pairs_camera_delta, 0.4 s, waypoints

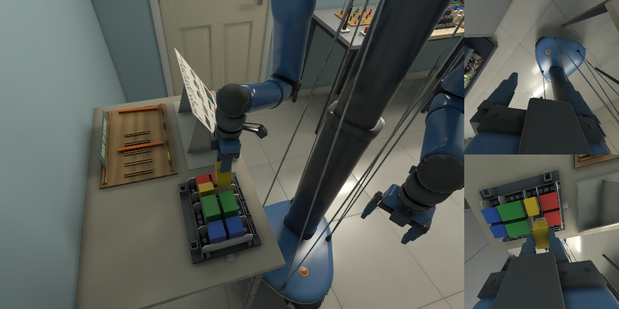R -26 26 740, -12 66 74, -25 -74 63, 29. L 399 183 662, -3 65 76, -76 -50 41, 94. Base. Camera 762, 3 -65 -76

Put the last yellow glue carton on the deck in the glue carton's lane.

R: position x=-1 y=+19 z=+1 rotation rx=-0.5 ry=-1.5 rz=-1.3 grip=-3 | L: position x=+0 y=+0 z=+0 | base forward=+0 left=+0 turn_left=+0.0
